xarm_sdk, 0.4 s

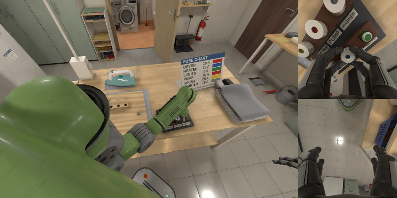R 468 -413 205, 0 1 -100, 58 81 1, 126, tips 18 -74 147, 18 74 147, -18 74 147, -18 -74 147. L 506 119 62, -1 0 -100, 4 -100 0, 13, tips 23 11 144, 18 -18 147, -18 -8 145, -18 15 145. Base. Head 37 53. Camera 91 44 774, 48 37 -80, 60 -80 0
right.set_servo_cartesian([468.0, -413.1, 205.1, 179.6, -0.1, 144.3])
right.set_gripper_position(850)
right.move_thumb(18.4, -73.9, 146.7)
right.move_index(18.4, 73.7, 146.7)
right.move_middle(-18.4, 73.7, 146.7)
right.move_ring(-18.4, -73.7, 146.7)
left.set_servo_cartesian([506.4, 118.6, 62.2, 180.0, 0.3, 2.1])
left.set_gripper_position(89)
left.move_thumb(23.2, 11.1, 144.5)
left.move_index(18.4, -18.1, 146.6)
left.move_middle(-18.4, -8.4, 144.5)
left.move_ring(-18.4, 14.8, 145.4)
base.move(0.0, 0.0, 0.0)
head.move(37.1, 52.7)

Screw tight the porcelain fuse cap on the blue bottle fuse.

right.set_servo_cartesian([468.8, -413.5, 204.5, 179.6, -0.1, 144.3])
right.move_ring(-18.4, -73.6, 146.7)
left.set_servo_cartesian([509.1, 117.7, 76.5, 180.0, 0.1, 1.8])
left.set_gripper_position(412)
left.move_thumb(18.4, 38.0, 146.2)
left.move_index(18.4, -39.6, 146.9)
left.move_middle(-18.4, -49.2, 144.9)
left.move_ring(-18.4, 38.5, 146.4)
